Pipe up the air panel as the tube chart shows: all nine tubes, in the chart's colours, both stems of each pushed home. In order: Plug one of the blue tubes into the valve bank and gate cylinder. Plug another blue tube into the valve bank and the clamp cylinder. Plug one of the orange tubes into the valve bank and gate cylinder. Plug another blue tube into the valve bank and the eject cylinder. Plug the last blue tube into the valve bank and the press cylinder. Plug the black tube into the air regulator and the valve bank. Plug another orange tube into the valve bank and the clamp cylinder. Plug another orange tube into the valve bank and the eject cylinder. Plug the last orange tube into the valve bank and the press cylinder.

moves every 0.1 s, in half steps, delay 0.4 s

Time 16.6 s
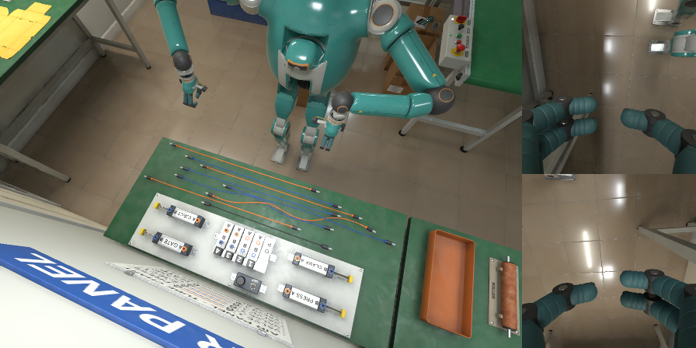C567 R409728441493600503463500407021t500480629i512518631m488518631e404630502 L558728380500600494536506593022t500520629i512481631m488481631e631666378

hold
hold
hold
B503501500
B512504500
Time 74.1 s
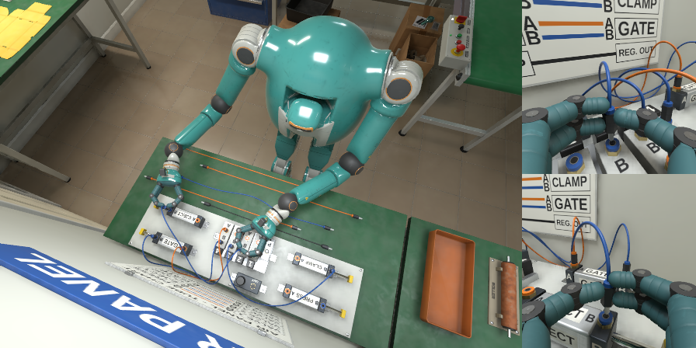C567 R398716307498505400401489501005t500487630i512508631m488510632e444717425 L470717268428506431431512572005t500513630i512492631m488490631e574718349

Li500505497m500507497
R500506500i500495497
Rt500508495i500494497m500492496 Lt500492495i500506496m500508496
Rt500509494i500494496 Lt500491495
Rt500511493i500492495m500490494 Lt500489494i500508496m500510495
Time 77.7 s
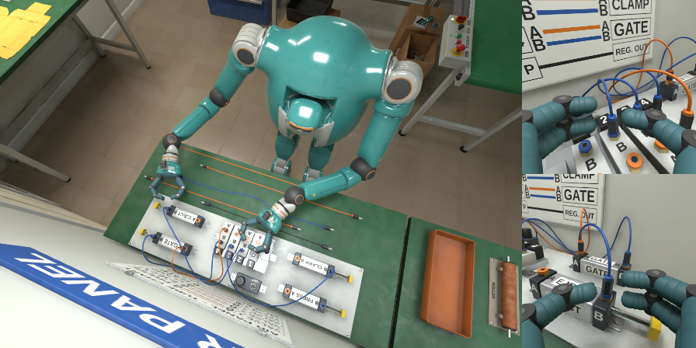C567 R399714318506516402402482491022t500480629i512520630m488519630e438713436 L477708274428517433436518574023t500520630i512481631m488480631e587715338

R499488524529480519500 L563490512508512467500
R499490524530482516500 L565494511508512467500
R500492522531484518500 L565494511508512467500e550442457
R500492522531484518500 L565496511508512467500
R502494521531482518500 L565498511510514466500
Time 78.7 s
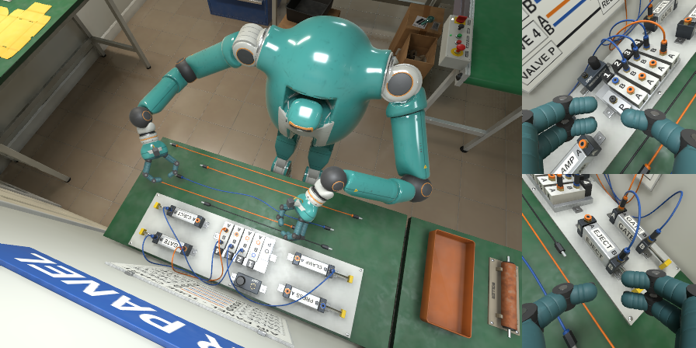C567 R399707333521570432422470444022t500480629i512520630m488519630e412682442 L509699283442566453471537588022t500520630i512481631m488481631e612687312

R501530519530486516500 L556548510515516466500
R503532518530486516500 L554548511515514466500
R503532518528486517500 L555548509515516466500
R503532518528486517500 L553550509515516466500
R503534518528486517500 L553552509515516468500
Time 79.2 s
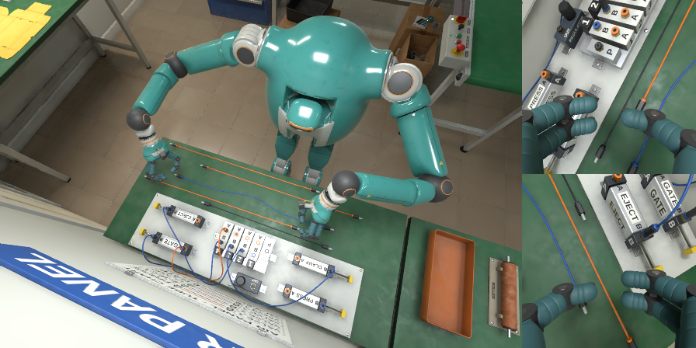C567 R399714340515589457436476427022t500480629i512520630m488519630e407673437 L525709286461587469495531595022t500520630i512481631m488481631e619679309

R502538516528486517500 L551552510515516468500
R503544514528486517500 L544554508515518468500
R503548512528486517500 L537558507515518468500
R504548509525488514500 L528554506513514473500
R502544506520490512500 L521546505509510479500
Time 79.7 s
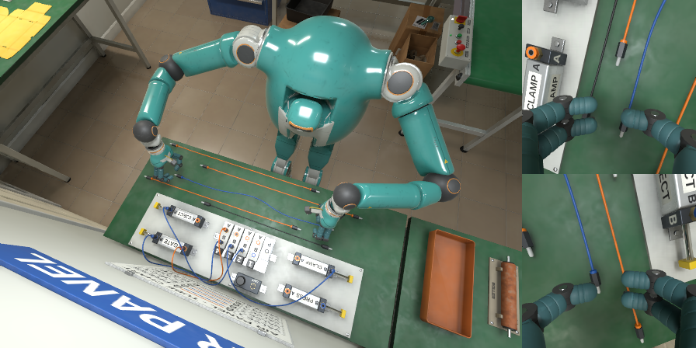C567 R399723345504599484449488415022t500480629i512520630m488519630e405670429 L541723289487598487517516597022t500520630i512481631m488481631e621676309

R501526504511494506500 L510526503504506488500
R501508502 L503508501
hold
hold
L500502500
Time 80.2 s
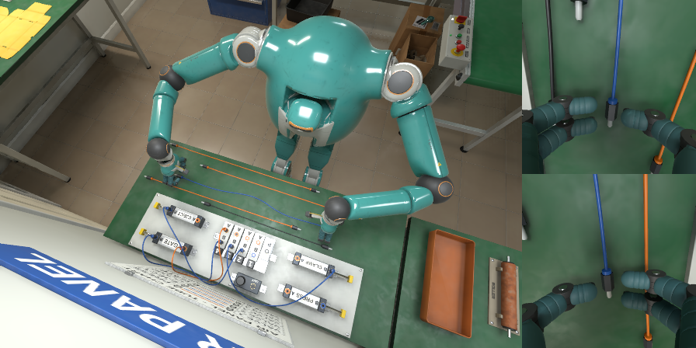C567 R399734348493600504459500409022t500480629i512520630m488519630e406674420 L548736291507600497531500595022t500520630i512481631m488481631e617678308

hold
hold
L500502500
hold
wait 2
R500510500500496500500 L501506502
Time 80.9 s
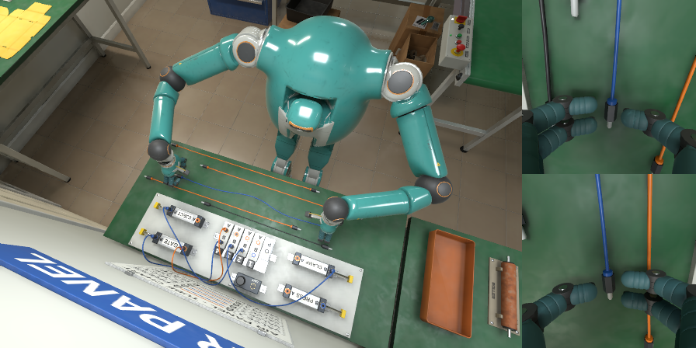C567 R399734348493600504459500409022t500480629i512520630m488519630e406674420 L548736291508600497531501595022t500520630i512481631m488481631e617678308

R502518499498494501500 L501514504503502501500
R502520499500494500500 L503518503
R502518499500496500500 L501516502500502500500
R500516500 L500514500
R501512502 L500510500
R500506500 L500506500
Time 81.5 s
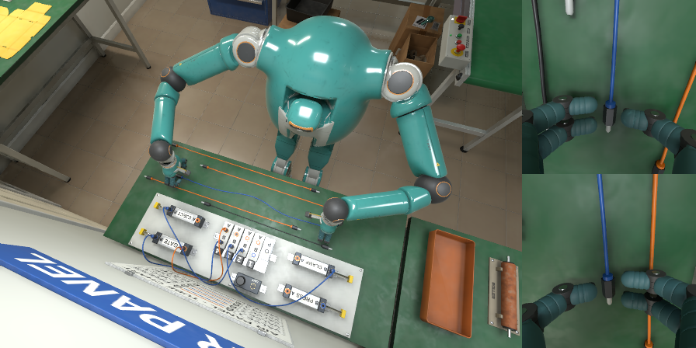C567 R399737348493600503462500408022t500480629i512520630m488519630e407675420 L549738292507600498531500595022t500520630i512481631m488481631e617679309

hold
hold
hold
hold
hold
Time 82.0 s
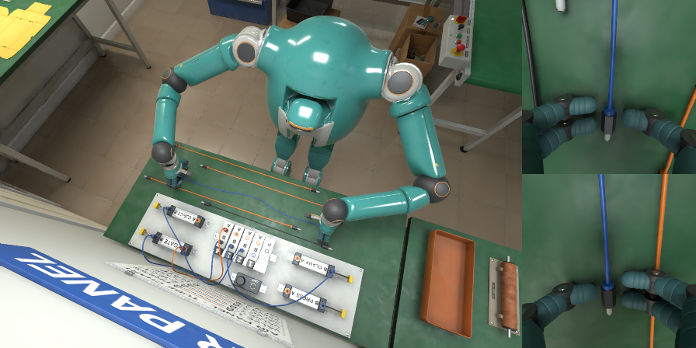C567 R400740348492600503462500407022t500480629i512520630m488519630e407676420 L549741292507600498532500595022t500520630i512481631m488481631e617680309

L500498500
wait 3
Rt500505500i500496500m500495500 Lt500495500i500505500m500505500
hold
Ri500496500m500495500 Li500505500m500505500
Rt500503500i500495500m500495500 Lt500497500i500505500m500505500
Rt500503500m500495500 Lt500497500i500505500m500505500
Ri500496500 Lt500497500
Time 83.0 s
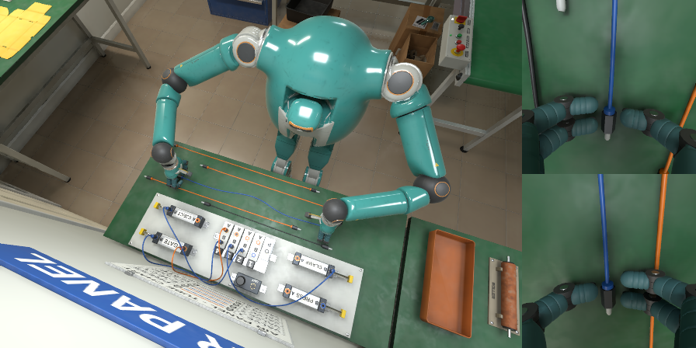C567 R400740348492600503462500407016t500483630i512517630m488516631e407676420 L549740292507600498532500595016t500517630i512484631m488484631e617680309

Rt500501498i500499499m500498498 Lt500499498i500502498m500502498
Rt500501498m500498498 Lt500499498m500503498
R500496500t500503498i500498499m500496498 L500496500t500497498i500503499m500504498
R500488500 L500488500e502488495
R502480499 L500480500
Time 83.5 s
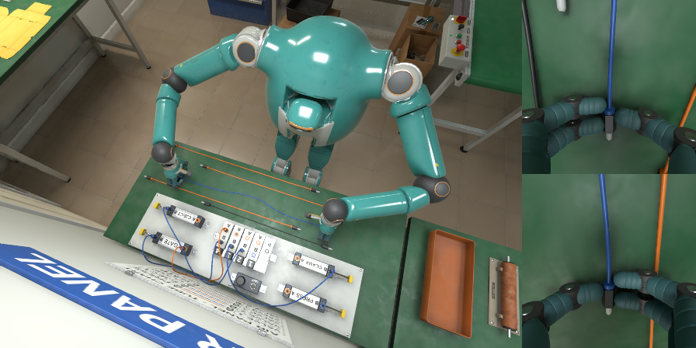C567 R400740348492600503462500407009t500486630i512512630m488512631e407676420 L549740292507600498532500595008t500514630i512490631m488488631e617680309

R504474499t500503499 L496474501t500496498i500502499m500504498
R504478499i500498500m500496499 L496476501t500495498i500503499m500505498
R502488499t500504498 Li500503498
Rt500505498i500497499m500495498
Rt500506497i500496498m500494497 Li500503499
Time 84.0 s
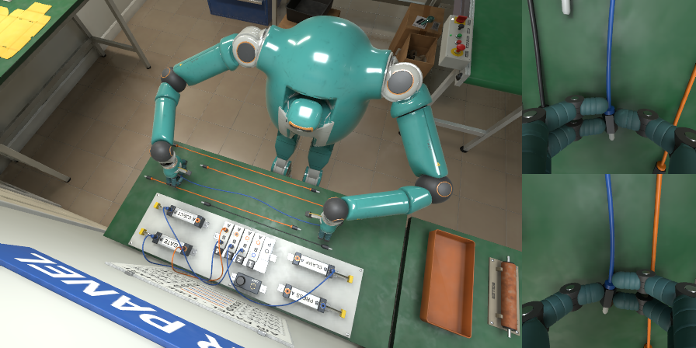C567 R400736348492600503462500407007t500487629i512511629m488511630e406675421 L548737292507600498532500595006t500514629i512491630m488489631e617678308

Lt500496498i500502499m500504498
R505486491496502500500t500507496i500496498m500493497 L502488493500500504500t500495497i500503498m500505497
R514466480489508500500i500496498 L505466481499496509500t500494497i500504498m500506497
R523442465482512498500t500505497m500494497 L512442470498492516500
R529424454476516499500i500497499 L516424457499490524500
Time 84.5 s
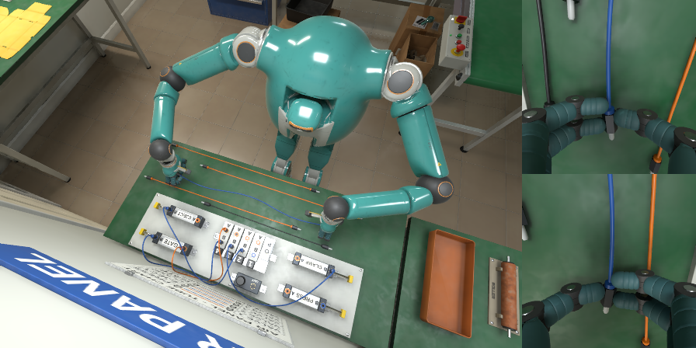C567 R400734348492600503462500407006t500487629i512510630m488511631e406674420 L548735292507600498532500595006t500513630i512491630m488489631e617677308

R533414448472518500500 L518414452500490528500
R535414448470516501500 L517414450498488529500
R535416446468516502500 L515416451496488529500
R535414446468516500500 L517416450495490530500
R534416444467516498500 L516418448494490528500
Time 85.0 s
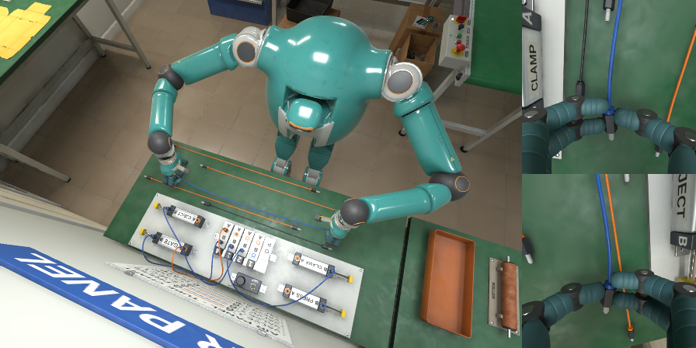C567 R407718337492599486452483414006t500487629i512510630m488511631e405671419 L551718283490599496525506597006t500513630i512492630m488489631e627669309

R535422441466514496500 L515420445492490529500
R533432436464514497500 L515430440493490531500
R533444431464514495500 L516444436492490529500
R535456424465514492500 L513458428489488528500
R537468414465514492500 L514468421489486528500
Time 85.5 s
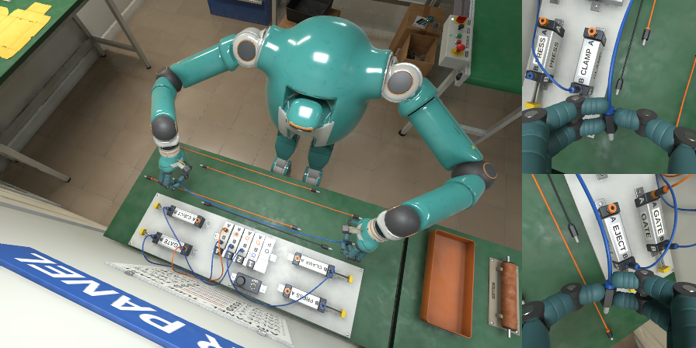C567 R416695321488590458440460431006t500487629i512510630m488511631e405670413 L554695268464593489512516598006t500513630i512492630m488489631e637662312

R537480408467514492500 L515480417489486526500i500504498
R537486404466516490500t500506497i500496498 L513484411487486527500
R536486404467516492500t500507496m500493497 L510486410486484525500t500493496m500507497
R537488402465516492500i500495498e545532439 L512488409486482525500i500505498e482512492
R539488403467516492500t500508495i500495497m500492496e549530440 L511488412488484524500t500492495i500505497m500508496
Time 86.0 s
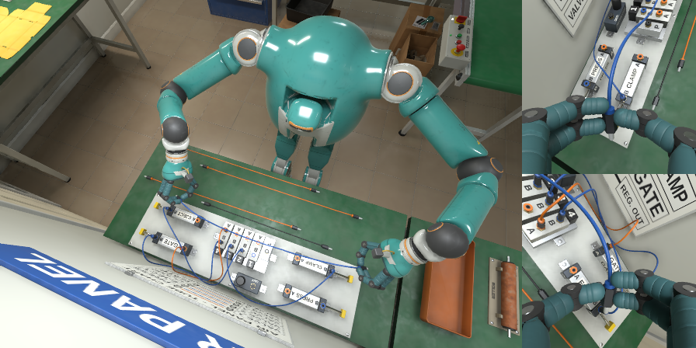C567 R426684299486573433429445456006t500487629i512510630m488511631e411677399 L558684248443579476495526596005t500513630i512492630m488489631e639663314

R541490402466516490500e559532438 L511488414486484525500
R546494409466518490500e567536441 L505492421488484524500i500505497
R551498422466520490500 L500498434488484524500
R561512446468520491500 L490510457491488525500
R573528472470522488500 L476524483493494526500
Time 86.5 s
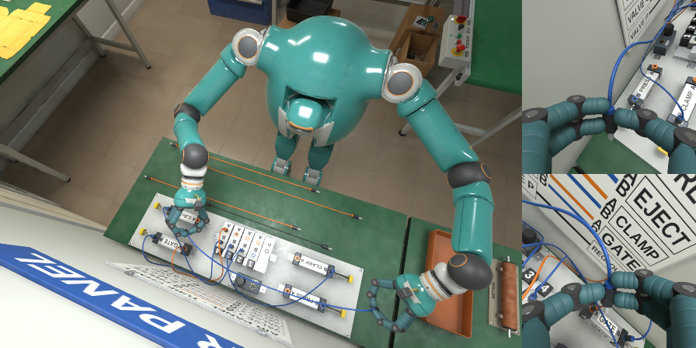C567 R436680271479551416419443486005t500487629i512509630m488511631e424685382 L561680223431560459474533591005t500513630i512492630m488490631e633667311

R581542498471522488500e588568500 L466538511495500526500t500493496i500504498m500507497
R591548518471522488500e593570513 L457548532498502527500t500494496i500503498
R592548531473524487500t500507496i500496498e600566521 L452550542498504529500
R593550534475526486500t500506497i500497499m500493497e607556520 L452554547498504529500
R588556532477528485500m500494497e604542519 L455560545500500528500
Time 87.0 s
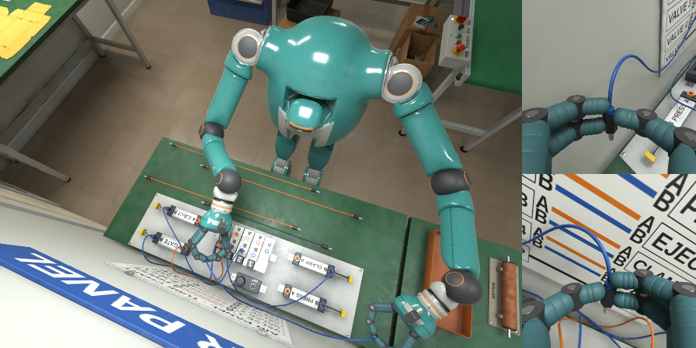C567 R453684259466528410414453517005t500488629i512509630m488511631e447699374 L556684214423539450460532586005t500513630i512492630m488490631e627677312

R577564526480530486500e598528513 L460566539500496528500
R558568516481528490500e583512504 L464570529499492526500
R530572501482528492500e562500495 L467576515500490522500
R507566491483522494500e542490486 L472568500500490515500
R494556485488514496500e521488483 L477558492500494511500
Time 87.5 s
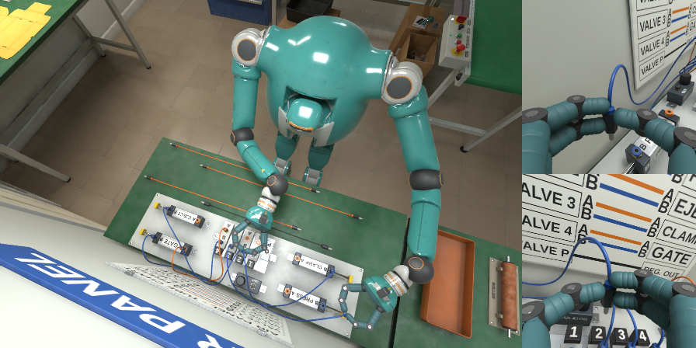C567 R476699267447514416417471547005t500488630i512509630m488511631e474713379 L544699226415518450453521586005t500513630i512492630m488490631e622697323

R491534488493506498500 L484534491498496507500
R496516495 L490518497
hold
hold
hold
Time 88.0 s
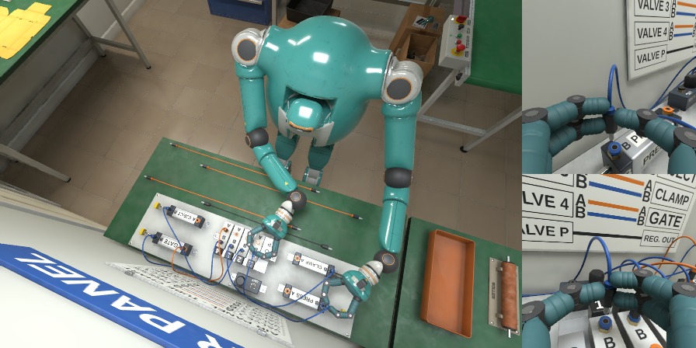C567 R479715266434506425425482564005t500488630i512509630m488511631e484711376 L537715226417506444445514582005t500513630i512492630m488490631e608708330

R495508498 L500506500
R490512497 L500508500
R493514498 L500510500
R497514499 L500510500
R500512500 L498510501
